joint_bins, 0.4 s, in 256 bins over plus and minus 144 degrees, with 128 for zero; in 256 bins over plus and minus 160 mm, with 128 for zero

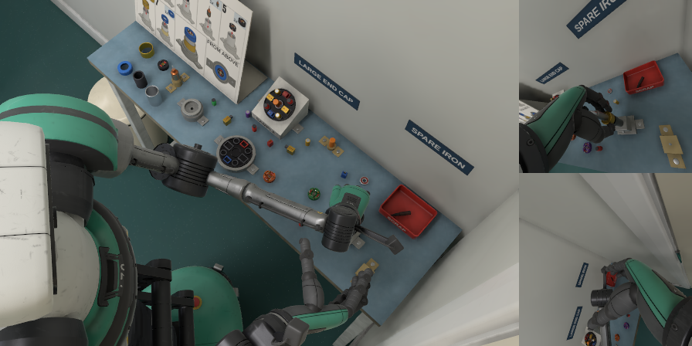R joints 17 13 -20 139 22 -83 110, 436 -10 378, 34 92 -22, 80 -40 -44, 96, tips 15 -12 123, 21 106 124, 4 106 125, -13 107 122, -28 104 102. L joints 34 8 -36 84 -13 -108 86, 527 149 108, 0 0 -100, -48 -88 0, 21, tips 15 -28 124, 24 -64 126, 6 -64 126, -10 -40 66, -22 -39 60. Torso joints 389. Base. Camera 320 -202 1166, 2 41 -91, 99 -11 -3

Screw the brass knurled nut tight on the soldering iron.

128 128 128 128 128 128 128 255 128 128 128 128 128 128 128 128 128 128 128 128 128 128 128 127 130 127 131 130 130 125 12 129 122 127 128 131 128 128 131 127 128 128 124 128 128 125 128 128 128 128
